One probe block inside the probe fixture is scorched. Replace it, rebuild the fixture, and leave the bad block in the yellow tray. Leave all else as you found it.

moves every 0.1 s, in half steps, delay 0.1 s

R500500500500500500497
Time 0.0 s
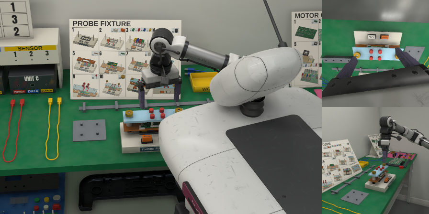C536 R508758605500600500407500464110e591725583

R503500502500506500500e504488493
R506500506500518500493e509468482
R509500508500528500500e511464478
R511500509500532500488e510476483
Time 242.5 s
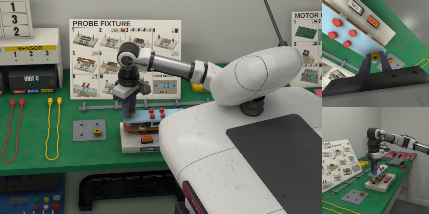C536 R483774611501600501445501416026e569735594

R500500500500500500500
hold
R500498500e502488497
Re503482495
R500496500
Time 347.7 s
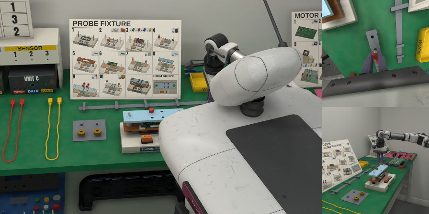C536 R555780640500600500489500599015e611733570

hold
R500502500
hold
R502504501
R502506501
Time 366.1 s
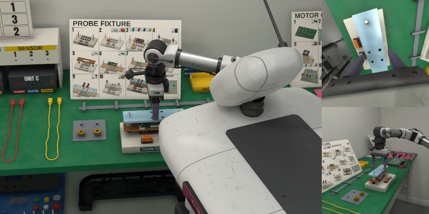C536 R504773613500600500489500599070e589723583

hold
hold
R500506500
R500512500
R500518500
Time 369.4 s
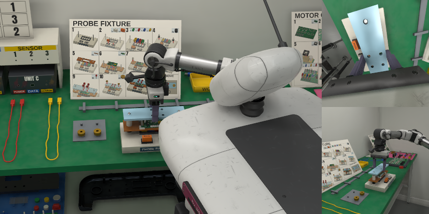C536 R504775613500600500489500599057e589724583

R501490498
R500490500
R500490500
R498490499
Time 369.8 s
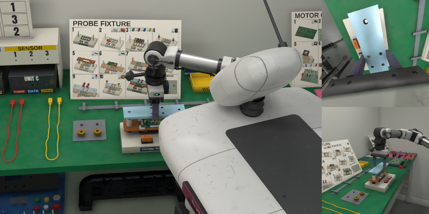C536 R504773613500600500489500599057e589723583

R498490499
R500490500
hold
hold
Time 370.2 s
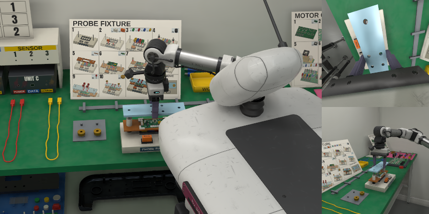C536 R504771613500600500489500599057e589722583

R500498500
hold
hold
R500494500
R499488502
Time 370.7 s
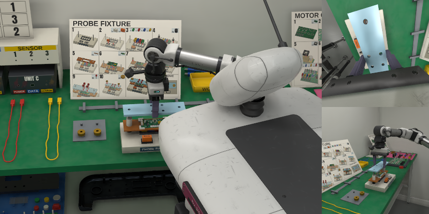C536 R504771613500600500489500599057e589722583

R492478509
R481476516
R464486528
R449498537
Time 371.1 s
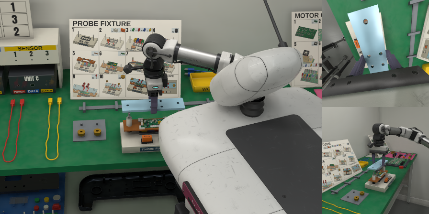C536 R502767615500600500489500599057e586721584

R440504545
R438504549
R436504548
R437502546
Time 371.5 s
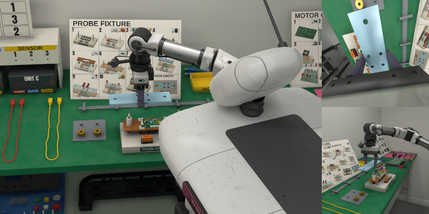C536 R490767624500600499489501599057e572721589

R437502546
R439504547
R439506547
R439506547
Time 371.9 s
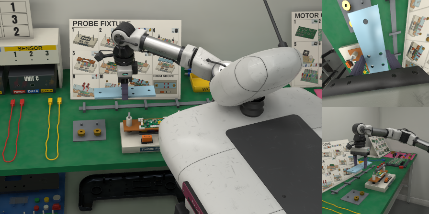C536 R476768634500600499489501599057e555723592

R440512545
R442522545
R447536540
R454550533
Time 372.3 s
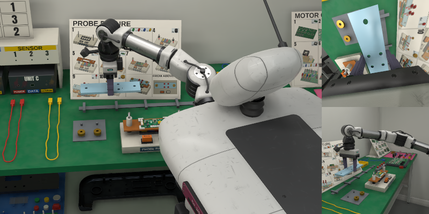C536 R464771643500600499489501599057e537727593

R468562525
R480568518
R489560510
R493550503
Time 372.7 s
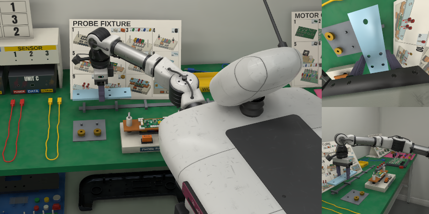C536 R456783649500600499489501599057e526734592

R497536501
R499526502
R500518500
R500514500
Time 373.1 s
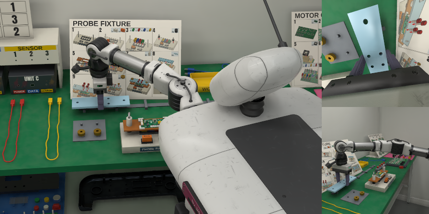C536 R455792649500600500489500599057e526739593

R500508500
hold
hold
hold
R500500500
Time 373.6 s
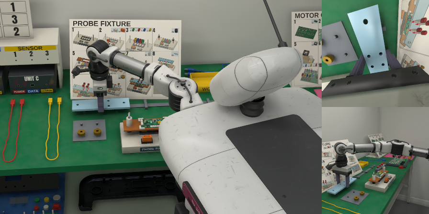C536 R455794649500600500489500599057e526740593

R500504500
R502506501
R502506501
R500504500
R499504502
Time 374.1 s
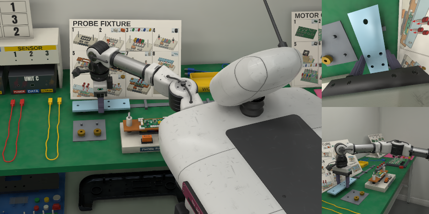C536 R455795649500600500489500599057e526740593

R499504502
R500504500
R500504500
R500504500
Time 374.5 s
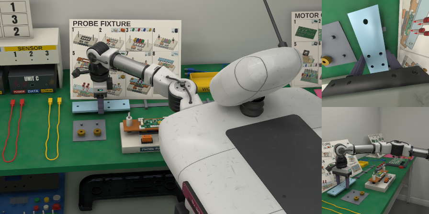C536 R455796650500600500489500599057e526741593

R500504500
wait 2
R500502500500500500515
R500502500500500500510
hold
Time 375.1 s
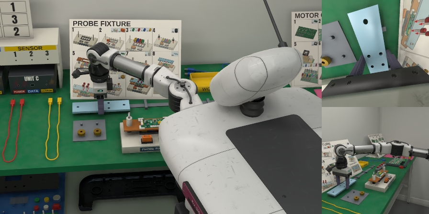C536 R455797650500600500489500599057e526741593

hold
hold
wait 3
R500494500
R500486500
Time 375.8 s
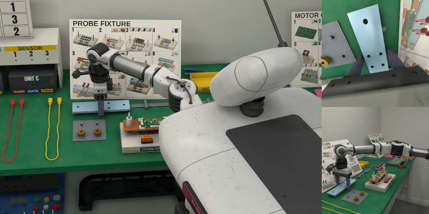C536 R455797650500600500489500599067e526741593

R498476499
R497470501
R499460502
R501450503500500500492
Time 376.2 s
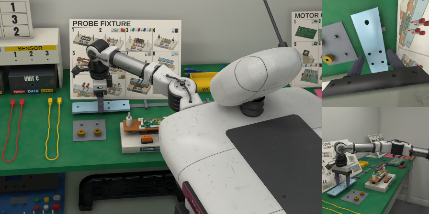C536 R455792650500600500489500599067e525739593

R503434499
R506422494
R515420479500500500492
R527428467
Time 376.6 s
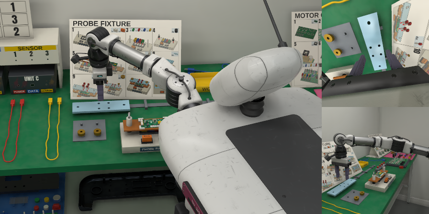C536 R456779649500600500489500599059e524733591

R540446449498500499492
R547466435
R549484427500500500492
R550496425
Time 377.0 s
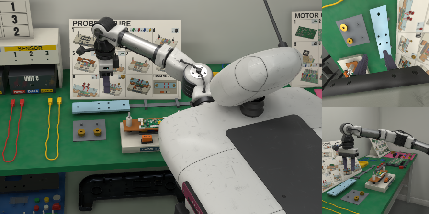C536 R463767639500600500489500599044e539725592

R553502425497500501496
R553500425
R550502425
R547506430
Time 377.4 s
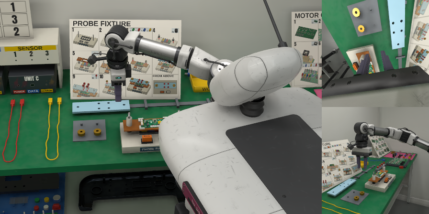C536 R474766623499600500489500599032e558721591

R536516445
R524526461
R512532480
R505532491
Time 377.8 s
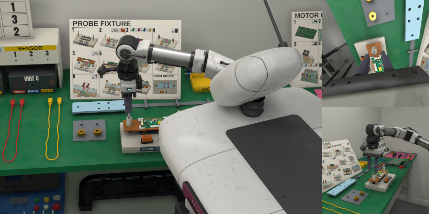C536 R482769611499600500489500599032e570721589

R501524498
R500514500
R500508500
hold
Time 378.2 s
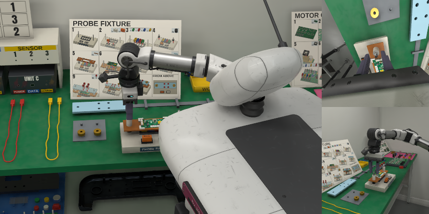C536 R483774610500600499489501599032e571723590

hold
hold
R499504502
R499510502
R500516500
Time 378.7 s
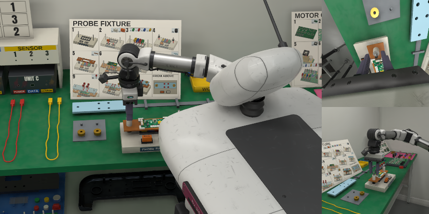C536 R483775610500600499489501599032e571724590

R500518500
R501520503
R499520502
R500516500
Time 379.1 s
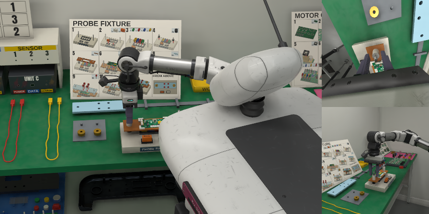C536 R483779611500600499489501599032e571725591

R500512500
hold
hold
hold
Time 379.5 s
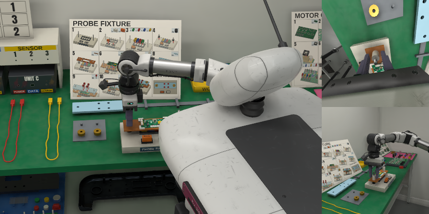C536 R483781611500600499489501599032e571726591

R500500500500500500495
hold
hold
R500500500500500500495
hold
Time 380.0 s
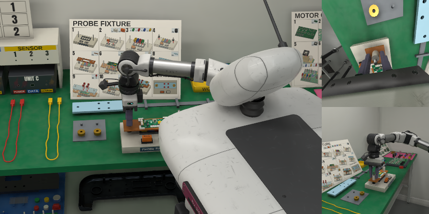C536 R483781611500600499489501599027e571726591

R500500500500500500495
hold
R500500500500500500495
hold
R500500500500500500495
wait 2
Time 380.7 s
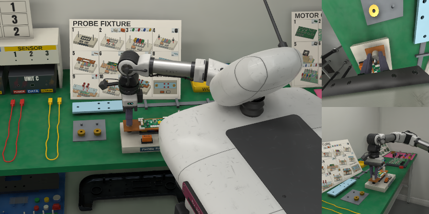C536 R483781611500600499489501599019e571726591

R500494500
R500486500
R500478500
R502474501
R502472501
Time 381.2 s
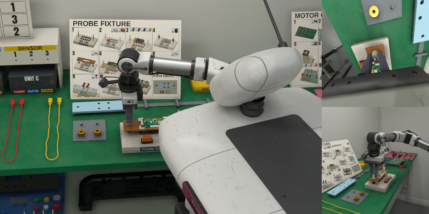C536 R483779611499600499489501599019e571725591

R500472500
R499472497
R501472498
R500472500
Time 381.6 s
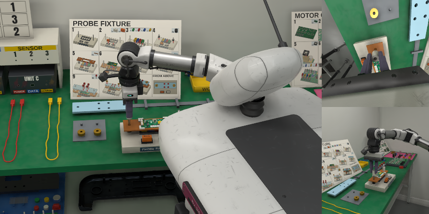C536 R483773611500600499489501599019e571723590

R500470500
R497466501
R491466504
R469472509
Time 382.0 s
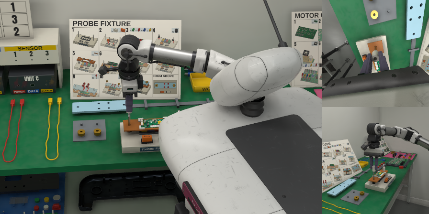C536 R483766611500600499489501599019e570720589

R446482516
R428494522
R419502526
R412506529
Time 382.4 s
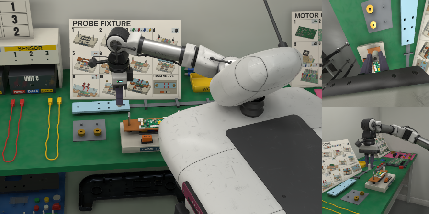C536 R473762614500600499489501599019e558718590

R411508530
R413516531
R416526531
R428544526
